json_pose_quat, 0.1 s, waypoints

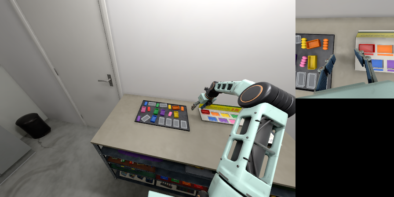R 714 -158 87, 33 9 -94, 28 -96 0, 76. Base. Camera 6 151 667, 79 15 -60, 19 -98 0
{"arm": {"position": [0.714, -0.158, 0.087], "rotation": [0.023, -0.975, -0.137, -0.175], "gripper": 0.076}, "base": [0.000, 0.000, 0.000]}

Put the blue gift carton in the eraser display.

{"arm": {"position": [0.676, -0.063, 0.087], "rotation": [0.048, -0.945, -0.276, -0.170]}}
